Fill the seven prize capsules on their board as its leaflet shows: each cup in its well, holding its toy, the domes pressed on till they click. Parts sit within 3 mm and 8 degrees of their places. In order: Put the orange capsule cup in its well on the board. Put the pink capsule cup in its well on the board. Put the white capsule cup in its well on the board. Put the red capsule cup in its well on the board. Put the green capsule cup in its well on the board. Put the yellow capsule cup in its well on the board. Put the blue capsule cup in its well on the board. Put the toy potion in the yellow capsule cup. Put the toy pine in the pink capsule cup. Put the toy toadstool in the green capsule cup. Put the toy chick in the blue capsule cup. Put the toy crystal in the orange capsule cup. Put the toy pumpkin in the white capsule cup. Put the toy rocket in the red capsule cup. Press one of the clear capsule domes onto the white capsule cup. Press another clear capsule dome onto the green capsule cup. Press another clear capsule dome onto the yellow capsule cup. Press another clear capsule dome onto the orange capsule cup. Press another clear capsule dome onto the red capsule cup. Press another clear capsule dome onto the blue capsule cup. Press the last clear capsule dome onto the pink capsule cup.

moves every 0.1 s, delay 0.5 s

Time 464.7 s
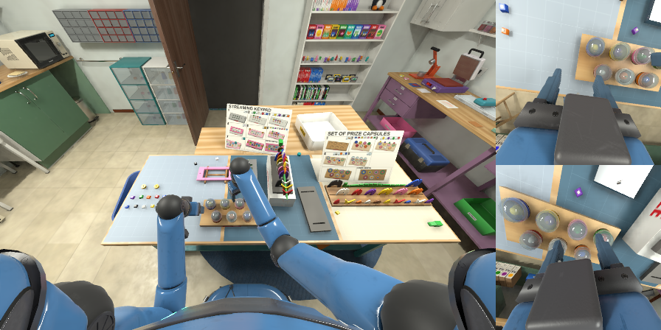C548 R492674360495600508587500550063e532643290 L443669339500592540600500500063e448656246 E500549

R535463506513508506500
R538466506512509505505
R541469507510510503500
R543471508509510502504
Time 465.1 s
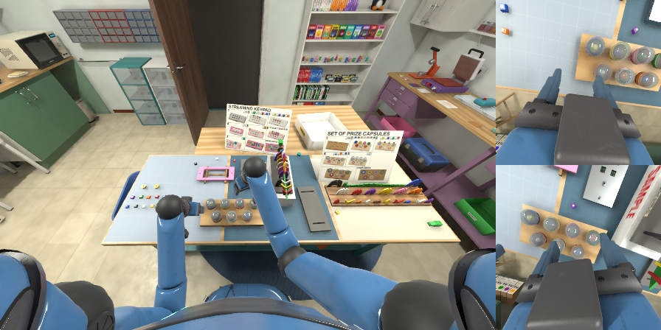C548 R499657361484594530589501546079e538648285 L443669339500591540600500500063e447656247 E500549

R544472509509510502500
R544473509509510502500
R544472508510511502500
R544472508510511501500
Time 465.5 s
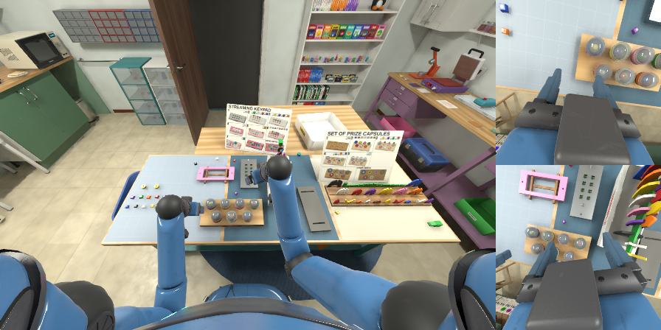C548 R513640363480584550593501536089e543649283 L443669339500591540600500500063e447656247 E500549

R543473508511511501500
R540475507512510500500
R531480505510508500500
R521486504507505500500
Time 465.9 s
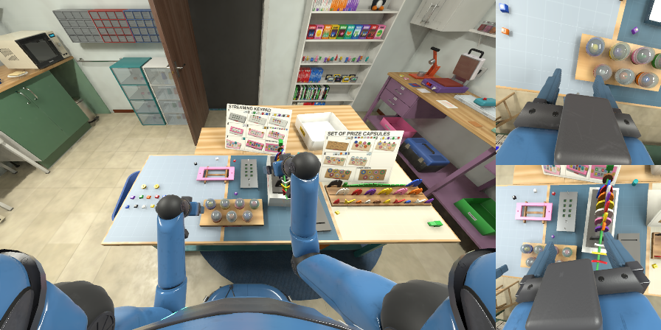C548 R533628367486576563598501522093e549649285 L443669339500591540600500500063e447656247 E500549

R511492502504503500500
hold
hold
hold
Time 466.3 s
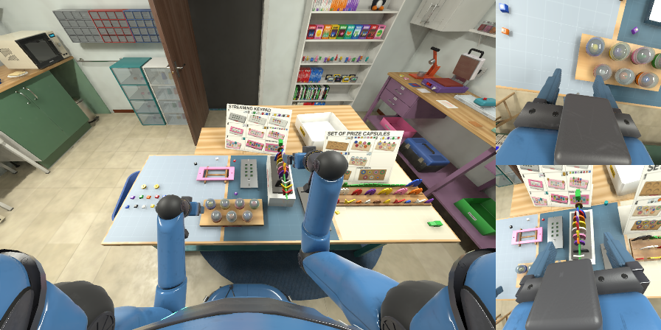C548 R549617370494566575600501508093e555648287 L443669339500591540600500500063e447656247 E500549

hold
hold
hold
hold
